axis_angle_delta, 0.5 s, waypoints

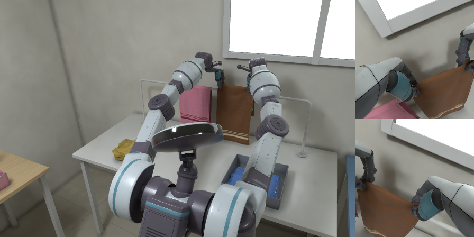R 1078 4 1201, 14 21 -97, 99 0 14, 0, tips 21 48 153, 30 66 155, 6 63 154. L 1079 194 1201, 7 -21 -98, -100 -1 -7, 0, tips 21 -49 153, 29 -69 155, 6 -67 154. Base. Camera -554 -367 1816, 79 43 -44, 46 -89 -4

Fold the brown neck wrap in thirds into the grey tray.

right position: 0.0 0.0 0.2; thumb: 0.1 0.4 -0.1; index: 0.0 -0.4 -0.2; middle: 0.1 -0.3 -0.1
left position: 0.0 0.0 0.1; thumb: 0.0 -0.2 -0.1; index: 0.0 0.3 -0.1; middle: 0.0 0.1 0.0
base: 0.0 0.0 0.0
